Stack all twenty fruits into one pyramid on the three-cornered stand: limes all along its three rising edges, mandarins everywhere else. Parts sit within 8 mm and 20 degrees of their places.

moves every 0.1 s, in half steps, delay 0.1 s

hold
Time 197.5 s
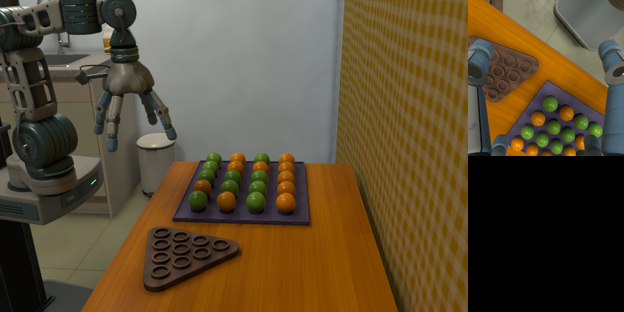C522 R443576494500600500530500596160t500407658i593500658m500593658r407500658e378520514

Ri503500499r497500499
Ri511500495r489500495
Ri518500490r482500490
Ri521500487r479500487
hold
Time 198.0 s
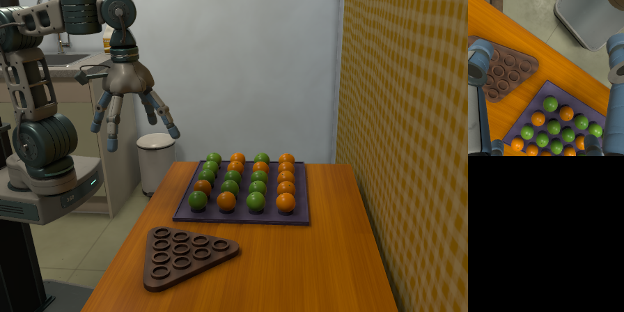C522 R443576494500600500530500596160t500407658i608500650m500593658r392500650e378520514

Ri513500491r487500491
Ri508500494r492500494
Ri507500494r493500494
Ri504500496r496500496
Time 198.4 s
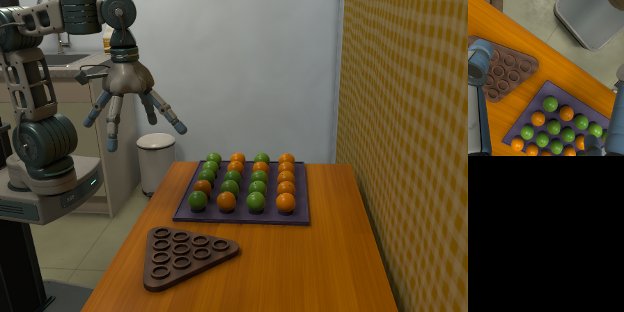C522 R443576494500600500530500596160t500407658i621500641m500593658r379500641e378520514

Ri503500497r497500497 B505500506
B518500521
B534501539
R507502501 B544502552
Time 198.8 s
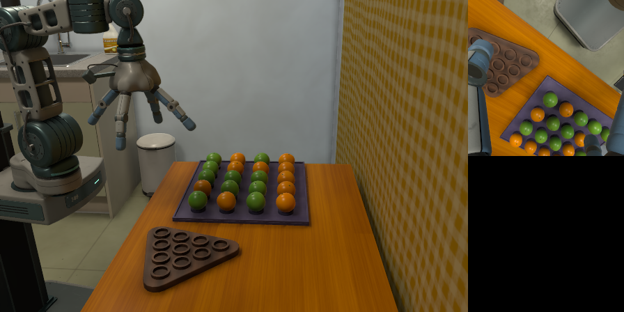C522 R453576498500600500524500597160t500407658i624500638m500593658r376500638e387520514

B546502554
B540502546
B527501530
B511500511
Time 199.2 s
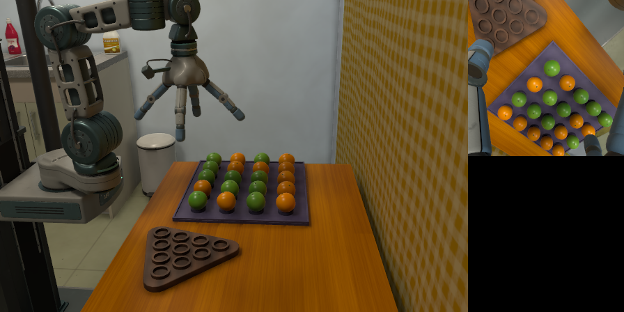C522 R477576510499600500510500600160t500407658i624500638m500593658r376500638e408519516

R494498498
hold
hold
hold
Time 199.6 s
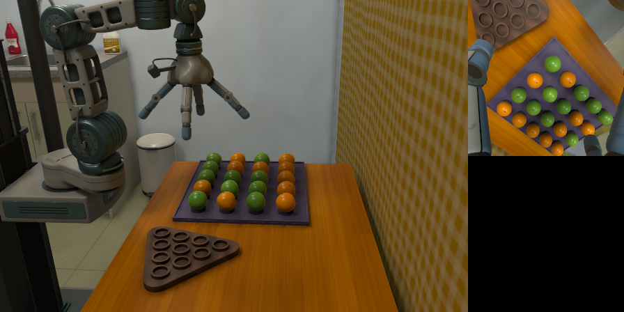C522 R477576510500600500510500600160t500407658i624500638m500593658r376500638e408519516

hold
hold
Re495500490
Re490500481
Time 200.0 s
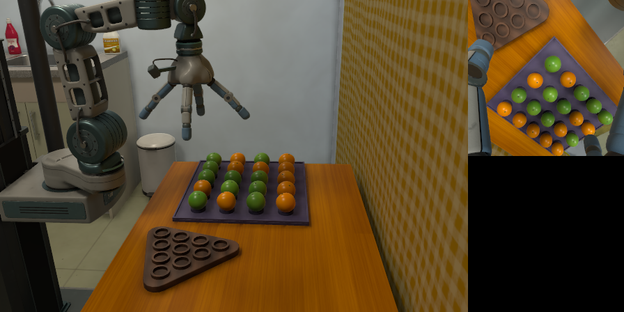C522 R477576510500600500510500600160t500407658i624500638m500593658r376500638e408519515

Re488500477
Re490500478
Re491498479
Re491498479
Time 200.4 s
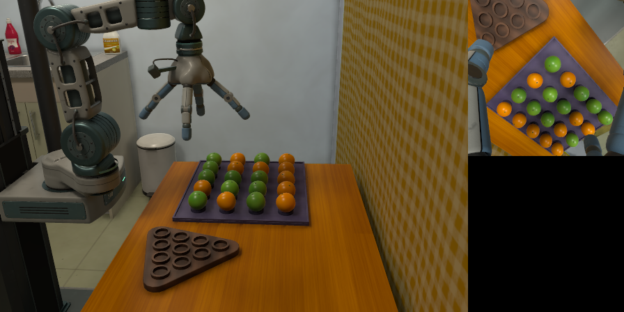C522 R477576510500600500510500600160t500407658i624500638m500593658r376500638e406519510

Re494498479
Re497500476
R500502500t500506500m500494500
R500510503500506500500t500512500m500488500e496500486
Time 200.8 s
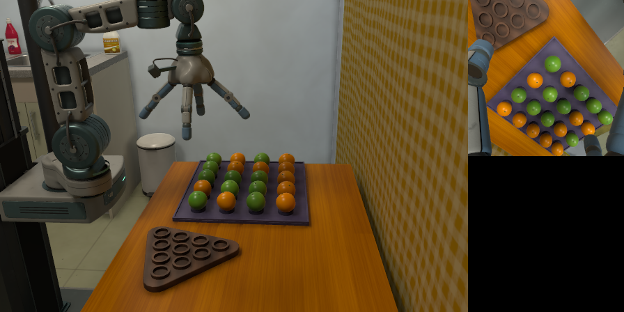C522 R476576510500600500510500600160t500408658i624500638m500592658r376500638e405519506

R500522506500512500500t500512500
R497534503500518500500t500511499m500489499
R498546506500524500500t500511500m500489500
R498558509498532499500t500511500m500489500
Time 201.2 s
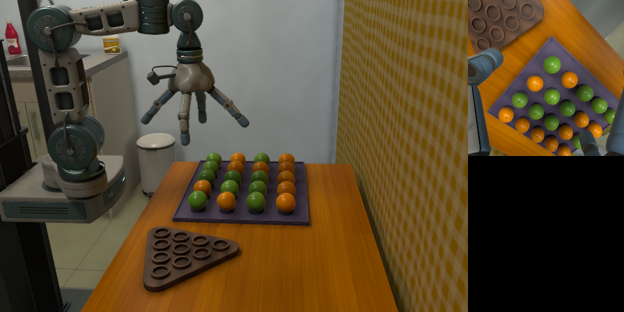C522 R476583511499600500523500597135t500423657i624500638m500578658r376500638e405519505

R496566510498536499500t500512500m500488500
R496570510500538500500t500511500m500489500
R498572511501538498500t500511500m500489500
R498574511501536498500t500512500m500489500
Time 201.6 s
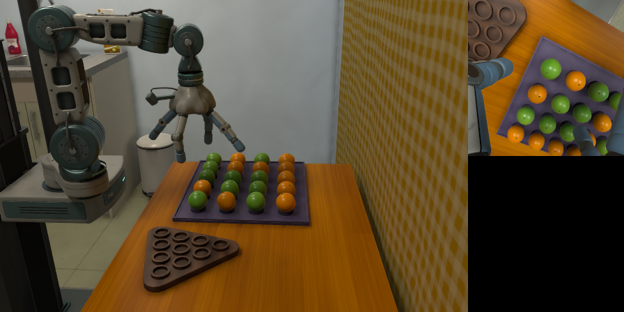C522 R476598513500600500548500587108t500437658i624500638m500565658r376500638e405519506

R496576510500536500500t500512500m500489500
R496576507500532500500t500512500m500488500
R498570506500526500500t500512500m500488500
R498554506501518498500t500512500m500488500
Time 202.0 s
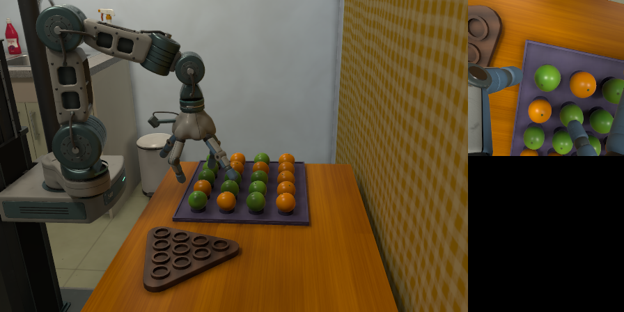C522 R475614515500600500568501574080t500452658i624500638m500552658r376500638e410519507

R499540504501510498500t500505500m500488500
R499520502t500505500m500494500
R500506500t500503500m500494500
Rt500505499i500500501m500494499r500500501
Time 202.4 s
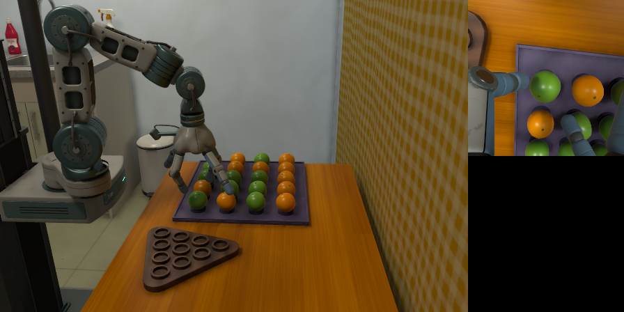C522 R475619515500600500571500570062t500460658i624500638m500542658r376500638e412519507

Rt500512496i497500503m500482494r503500503
Rt500501500i501500500m500498500r499500500
R500510500t500497501
R501528498
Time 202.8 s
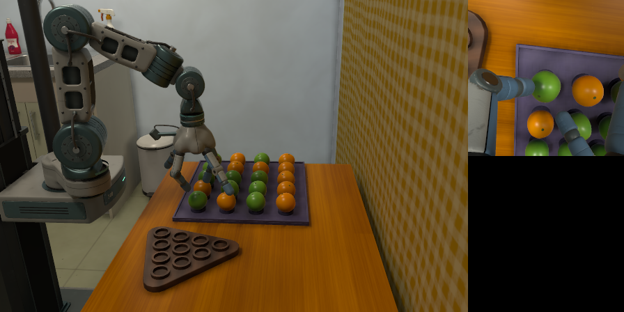C522 R475620515500600500571500571051t500464657i624500638m500534656r376500638e412519507

R501542498m500504501
R500542500
R500534500t500505500m500495500
R500520500m500495500
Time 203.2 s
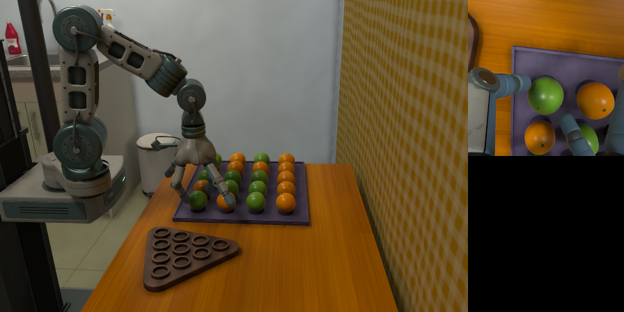C522 R475628515500600500571500571056t500462657i625500638m500537658r375500638e418520508

R500510500t500505500m500495500
Rm500495500
Rt500499500m500495500
Rt500499500m500495500
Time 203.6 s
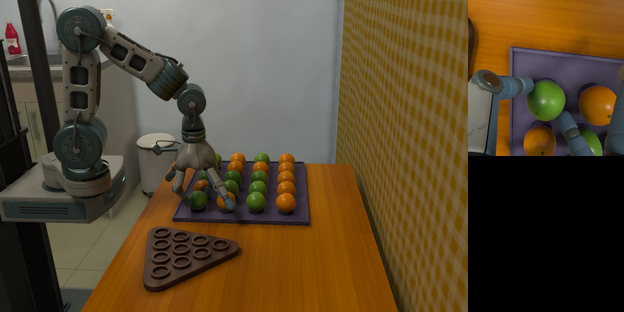C522 R475630515500600500571500571046t500466658i625500637m500531658r375500638e418520508

Rt500502499m500499499
Rt500506498i498500502m500495498r502500502
R498492499t500509497i494500505m500492496r506500505
R500478497i493500506m500491497r507500506
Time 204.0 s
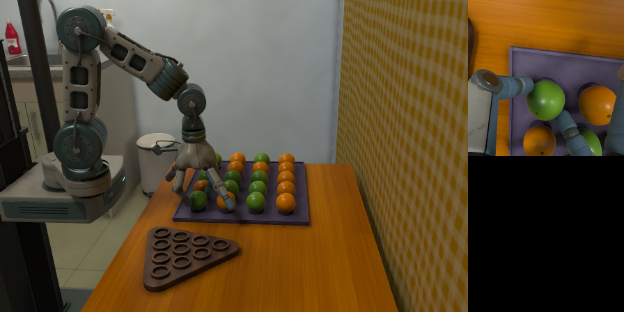C522 R475629515500600500571500571044t500467657i623500639m500531657r377500639e418520508

R505462485t500506499i493500506r507500506
R512454465t500505499i493500505m500491497r507500505
R521456439i493500505r507500505
R528464419i493500505r507500505
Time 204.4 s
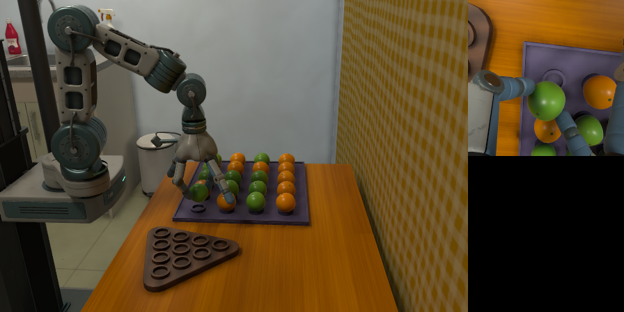C522 R477620508500600500571500571043t500468657i614500646m500530657r386500646e414520506

R533472404499498502500i493500505r507500505
R534478400i493500505r507500505
R535486398i493500504r507500504
R534490397i494500503r506500503
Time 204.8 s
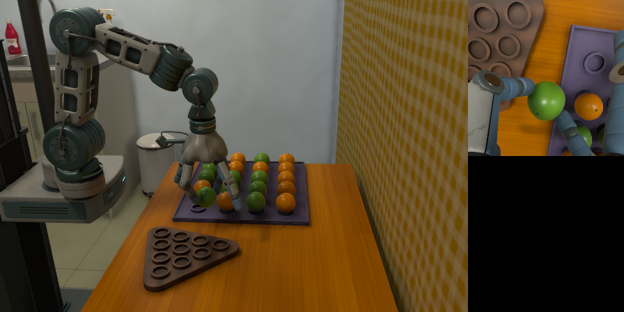C522 R485615487499600500570500571043t500468657i606500652m500530657r394500652e420521501

R531496406498500499500
R527504417i495500503r505500502
R522514437i494500503r505500503
R514522462498500499500
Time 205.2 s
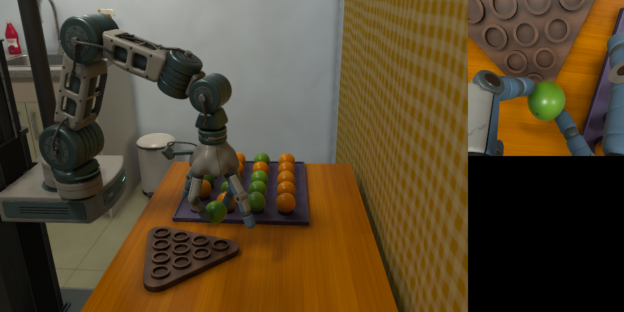C522 R490616470500600500570500572043t500468657i600500655m500530657r400500654e428525494

R507520482i498500501r503500502
hold
hold
hold
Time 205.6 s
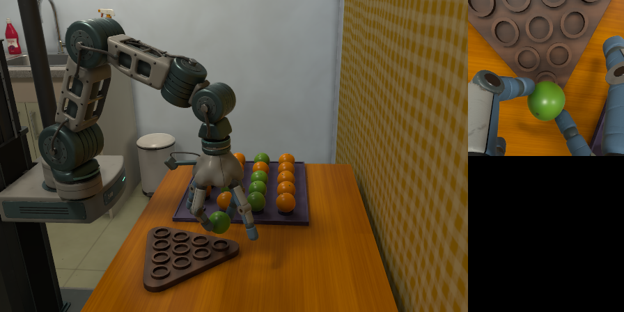C522 R491619467500600500570500572043t500468657i598500656m500530657r402500656e430526493

R500514500
R500528500
R500532500
R500528500
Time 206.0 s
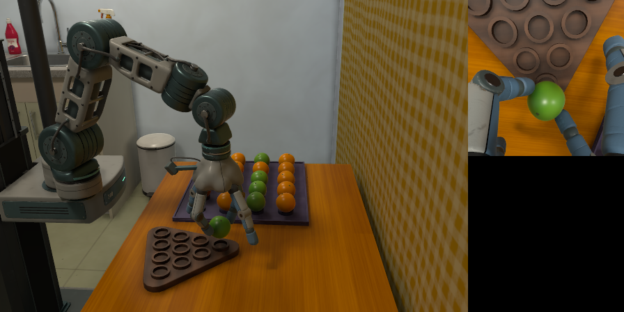C522 R491623467500600500570500572043t500468657i598500656m500530657r402500656e431527492

R500522500
R500516500t500504499i499500500m500493498r500500499
R499508502t500501499m500498499r500500499
Rt500499500i501500500m500501500r499500500
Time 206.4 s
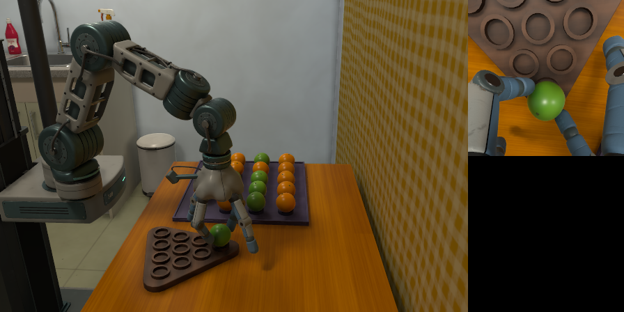C522 R491627467500600500570500572043t500468657i598500656m500530657r403500656e433527491

Rt500497500i501500500m500503500
Rt500495500m500505500r500500501
Rt500494500i512500493m500508500r488500493
Rt500497500i514500491m500506500r483500489
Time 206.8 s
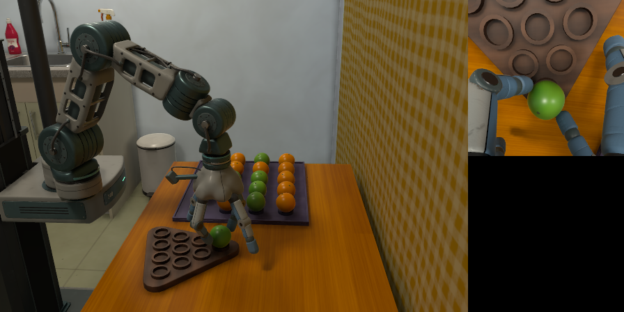C522 R491627467500600500570500572053t500463657i600500655m500535657r400500655e432527491

Ri515500491
R500498500i514500490r487500491
R502486501i512500490r489500491
R502472504r491500493
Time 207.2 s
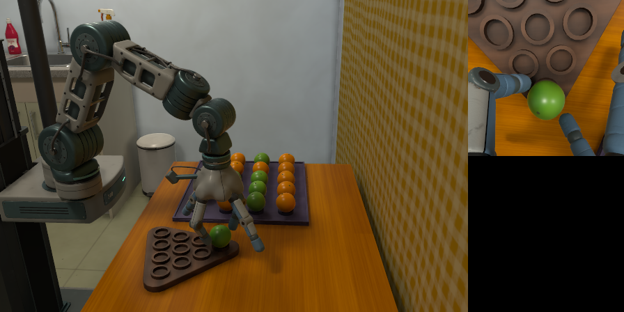C522 R491626467500600500570500572057t500462657i618500643m500538657r382500643e432527492

R502462523500506500500i505500495
R502458544500514500500e480488520
R505462571500522500500
R505472586500528500500i501500499r499500499
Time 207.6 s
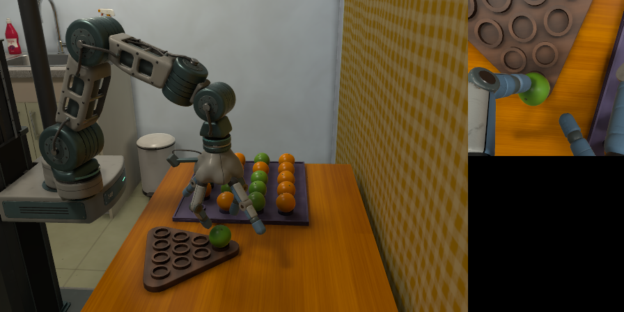C522 R492618476500600499576500565057t500462657i623500639m500538657r377500639e428524496

R507482599502530501500
R507488599502530501500
R506494597502530501500
R507498596500530500500
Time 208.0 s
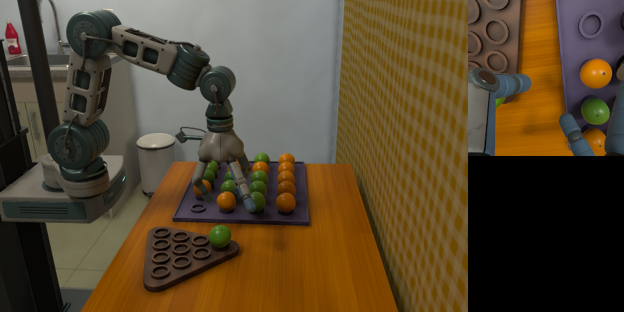C522 R493615497500600500589500546057t500462657i624500638m500539657r376500638e427522505

R506506587500528500500
R505514571503522500500
R503520545503514500500
R500522524500508500500
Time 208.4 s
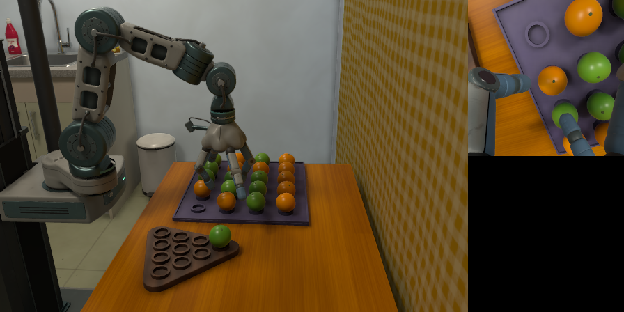C522 R494617512500600500595500531057t500462657i624500638m500539657r376500638e429521510

R499516510500504500500
R500506503
hold
hold
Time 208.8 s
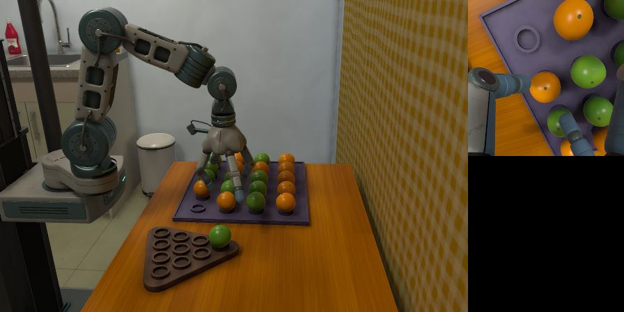C522 R494619513500600500596500529057t500462657i624500638m500539657r376500638e430522511

hold
R500518500
R498536499
R500542500
R498538499t500504500m500495500
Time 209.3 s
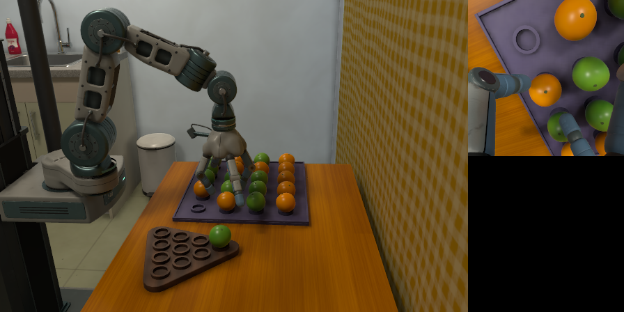C522 R494624513500600500596500529057t500462657i624500638m500539657r376500638e433522511

R500526500
R500516500t500504500m500495500
Rt500504500m500495500
Rt500504500m500495500
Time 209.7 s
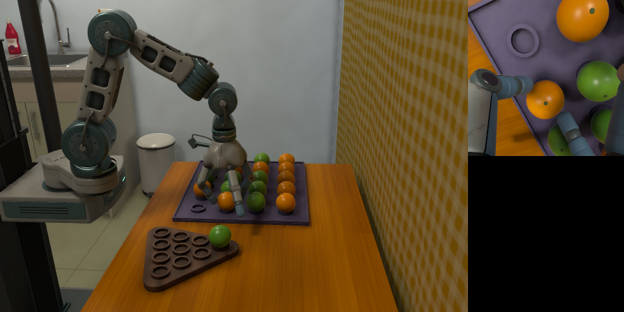C522 R494629513500600500596500529049t500466657i624500638m500534657r376500638e435523511

Rt500499500m500495500
Rt500501499m500498499
Rt500505498i498500501m500493497r502500501
R500498500t500508498i494500505m500492497r506500505
R498486499t500507498i493500506m500492497r507500506
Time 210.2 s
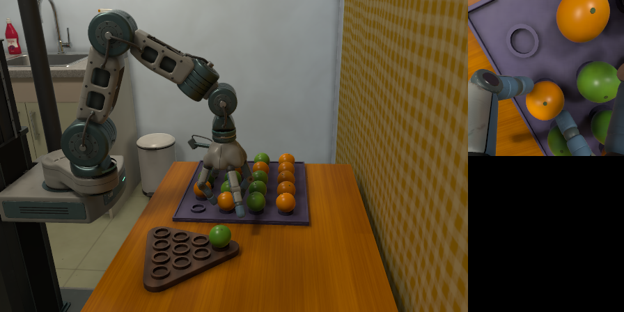C522 R494629513500600500596500529045t500467657i623500639m500531657r377500639e435523511

R498470496500502500500i493500505m500491497r507500505
R494458479500506500500i493500505r507500505
R490454457500514500500i493500505r507500505
R482456432500522500500i493500505r507500505
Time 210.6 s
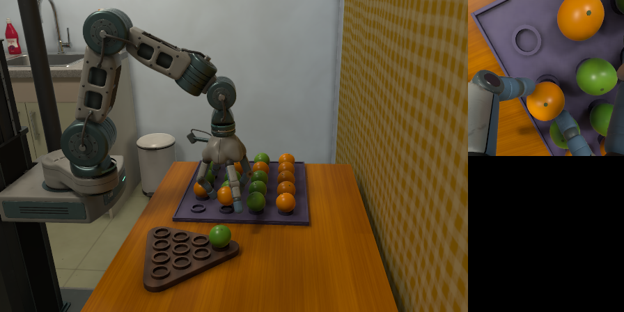C522 R493623510500600500597500526043t500468657i614500646m500531657r386500646e429522509

R480462416500526500500i493500505r507500505
R478470407500528500500i493500504r507500504
R477476404500530500500i493500504r507500504e478502465
R476480405500532500500i492500504r508500504
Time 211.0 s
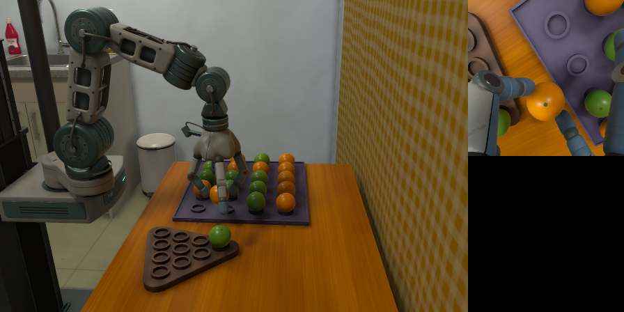C522 R489615492501600500600499507043t500468657i606500651m500530657r394500651e423521503

R475484404499530502500i493500504r507500504
R477490404499530502500
R478498407500530500500
R480510416500528500500
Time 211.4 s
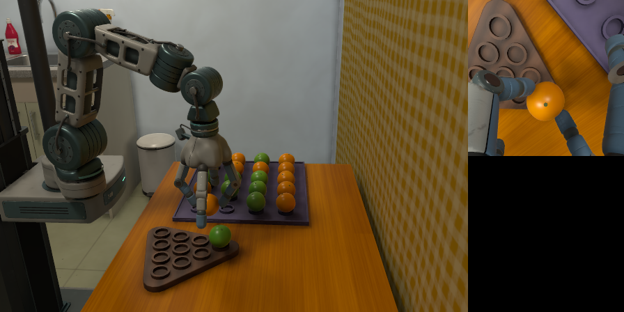C522 R484612472500600500599500484042t500468657i599500655m500530657r401500655e421522496

R484522436500522500500
R491530461500512500500
R496528480498506499500
R498516496
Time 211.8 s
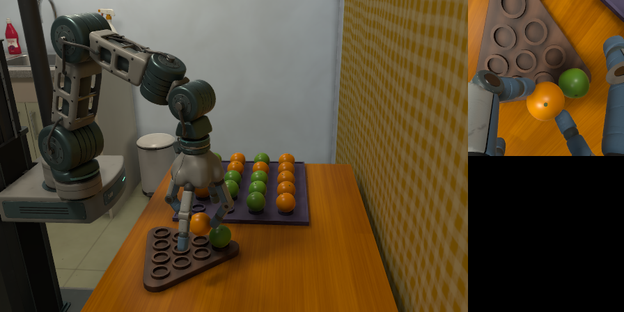C522 R481617460500600501596500471042t500468657i598500656m500530657r401500655e423524492

R500506500
R500500500
hold
hold
R500514500
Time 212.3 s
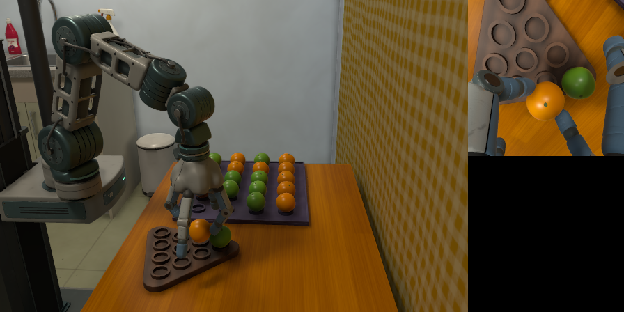C522 R481619459500600500596500470042t500468657i598500656m500530657r401500655e423524492

R500528500
R500532500
R500528500
R499522502
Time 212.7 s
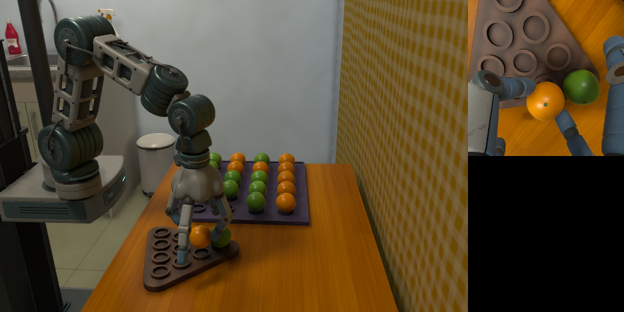C522 R481624459500600500596500470042t500468657i598500656m500530657r401500655e426525490

R499516502t500504499i499500500m500493498r501500500
R500508500t500501500m500498499
Rt500499500i501500500m500501500r499500500
Rt500497500i501500500m500503500r499500500
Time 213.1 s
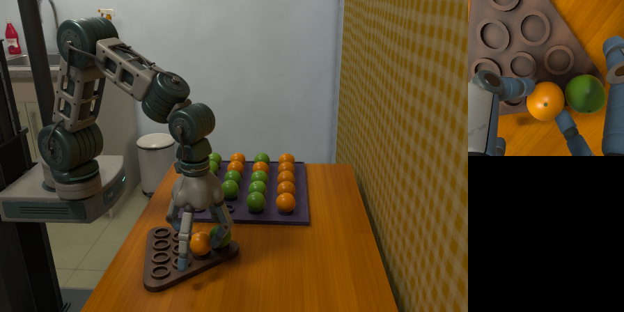C522 R481627459500600500596500470044t500468657i598500656m500531657r402500656e427525490

Rt500495500m500505500
Rt500494500i512500493m500507500r488500493
Rt500496500i515500491r485500491
Ri515500491r484500490
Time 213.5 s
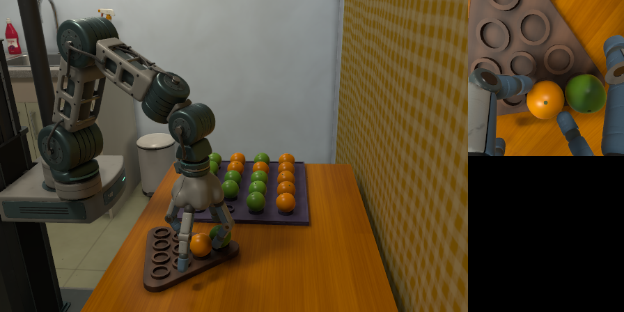C522 R481627459500600500596500470055t500462657i603500653m500536657r397500653e426525490

R500498500i514500490m500501500r486500490
R500484500i511500491r488500491
R500468503500498500500
R499454520500494500500i505500495r495500495
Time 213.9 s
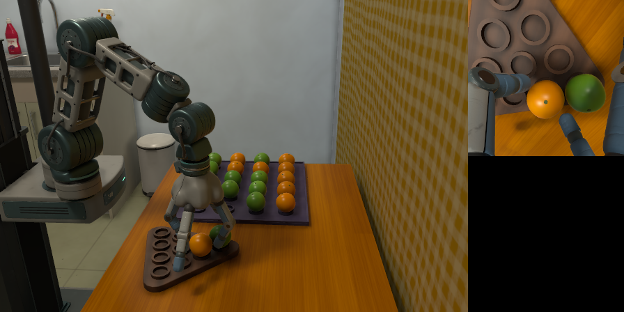C522 R481625459500600500596500471058t500461657i620500642m500539657r380500642e425524491

R497448543499486502500i503500497
R497454571499478502500
R497466595502470501500
R495482607502466501500
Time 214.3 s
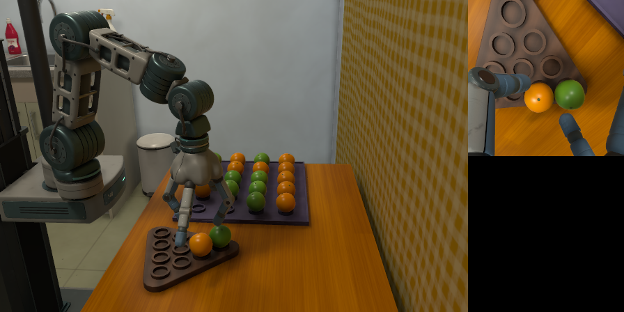C522 R480615470500600499598500482058t500461657i623500638m500539657r376500639e419521499

R494492611502466501500e471492530
R494496611502466501500
R494498608502466501500
R495500610500464500500
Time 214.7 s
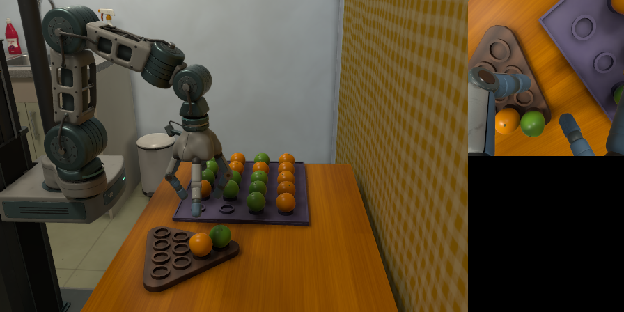C522 R479613494500600500600500508058t500461657i623500638m500539657r376500638e413519505

R494502611500464500500
R492504610502466501500
R495508607502466501500
R495512594503470500500
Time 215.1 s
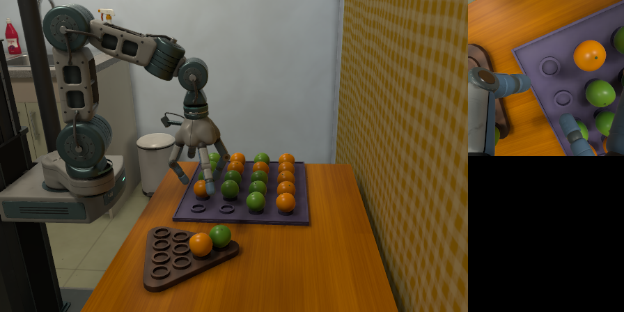C522 R478614517500600499594500533058t500461657i623500638m500539657r376500638e413519510

R496518578503476500500
R497524553502484501500
R498526530502490501500
R501516511
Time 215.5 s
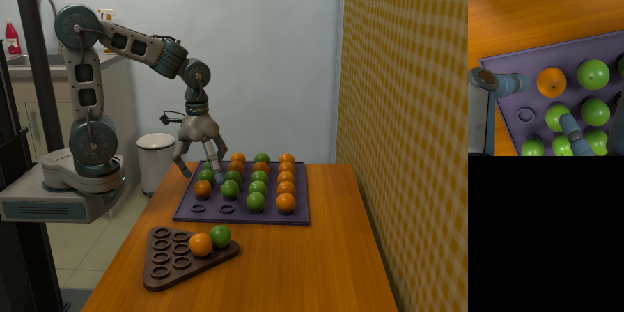C522 R477618532500600499588501547058t500461657i623500638m500539657r376500638e416519513

hold
hold
hold
hold
R500518500
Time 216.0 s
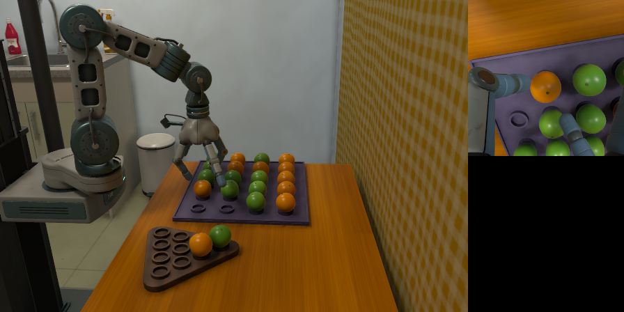C522 R477619532500600500588500548058t500461657i623500638m500539657r376500638e417519513

R500536500
R500544500
R500538500t500504501m500495500
R498526499
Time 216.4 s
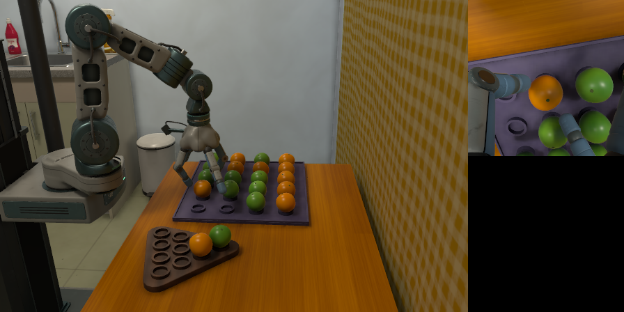C522 R477626532500600500588500548058t500461657i623500638m500538657r376500638e422520515

R500514500t500504500m500495500
Rt500506500m500495500
Rt500506500m500495500
R500500500t500501500m500495500
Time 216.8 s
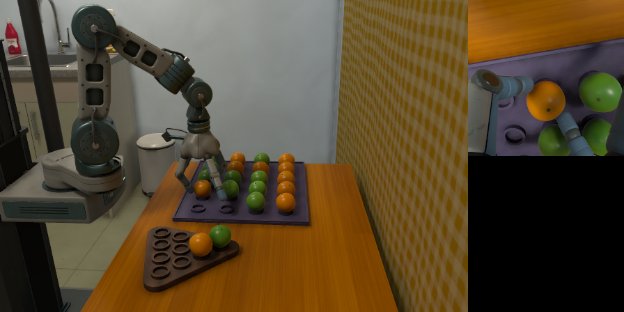C522 R477629532500600500588500548046t500467658i623500638m500533658r376500638e423520515

Rt500502499m500497499
Rt500505498i498500502m500492497r502500502
R500498500t500508497i494500505m500491496r506500506
R500484500i493500506r507500506
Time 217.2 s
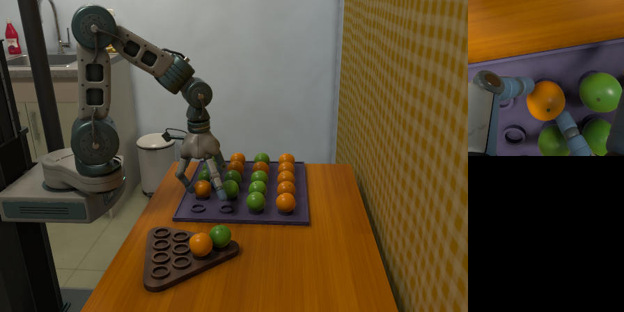C522 R477629532500600500588500548044t500468658i623500639m500531657r377500639e423520515

R500470494i493500505m500491497r508500506
R501460474i493500505r507500506
R503456450i493500505r507500505
R503462423500498500500i493500505r507500505
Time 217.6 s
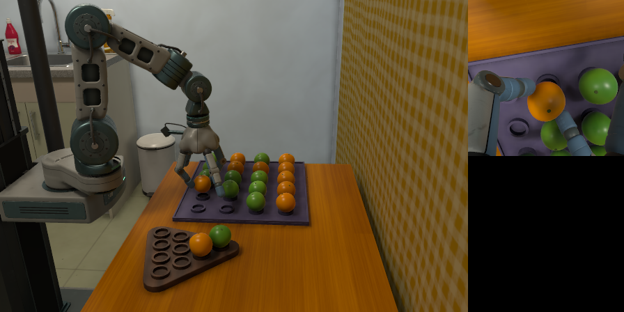C522 R477623529500600500587500548042t500469657i614500645m500531657r386500646e417519512

R503470408i493500505r506500504
R503478399i493500504r506500504
R504482398499498502500i493500504r505500503
R505486396i492500504
